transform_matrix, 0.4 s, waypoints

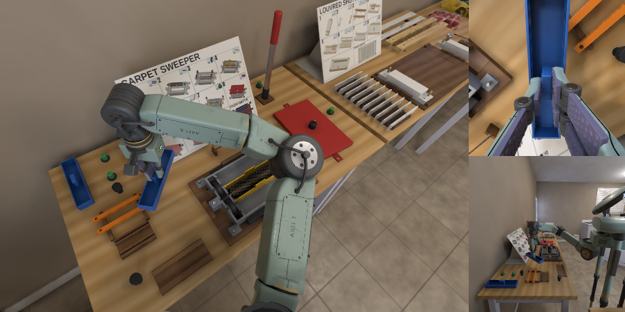R 667 158 115, 1 0 -100, 39 92 1, 11. Base. Camera 277 50 694, 55 -17 -82, -26 -96 2
matrix: -0.919 0.394 0.007 0.667 0.394 0.919 0.005 0.158 -0.004 0.007 -1.000 0.115; gripper: 0.011
base: 0.000 0.000 0.000

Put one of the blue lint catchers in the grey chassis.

matrix: -0.709 0.705 0.000 0.669 0.705 0.709 -0.003 0.039 -0.002 -0.002 -1.000 0.114; gripper: 0.008
